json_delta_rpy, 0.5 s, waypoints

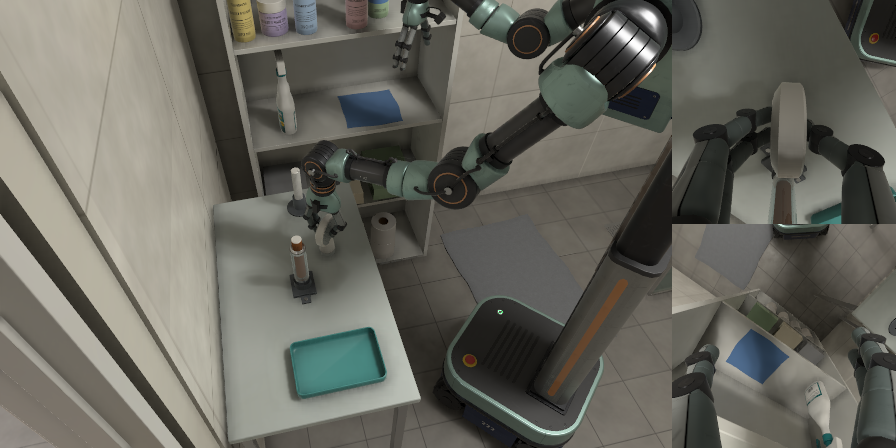R 605 -141 331, 0 0 -100, 0 100 0, 126, tips 0 -75 146, 12 74 147, -12 74 147. L 547 353 87, 3 0 -100, -99 -13 -3, 20, tips 0 22 145, 12 -16 146, -12 -15 146. Base. Camera -27 1001 1069, 43 -51 -74, -80 -60 -4

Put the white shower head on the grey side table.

{"right": {"position": {"x": -0.2, "y": 0.1, "z": 0.1}, "rotation": {"roll": 0.0, "pitch": -0.1, "yaw": 0.0}}, "left": {"position": {"x": -0.8, "y": 0.7, "z": 43.1}, "rotation": {"roll": 0.4, "pitch": 0.2, "yaw": 0.0}, "grip": 0.32, "thumb": {"thumb_x": 0.0, "thumb_y": 10.5, "thumb_z": 0.1}, "index": {"index_x": 0.0, "index_y": -13.6, "index_z": 0.1}, "middle": {"middle_x": 0.0, "middle_y": -14.6, "middle_z": 0.1}}, "base": {"forward": 0.1, "left": 0.0, "turn_left": 0.0}}
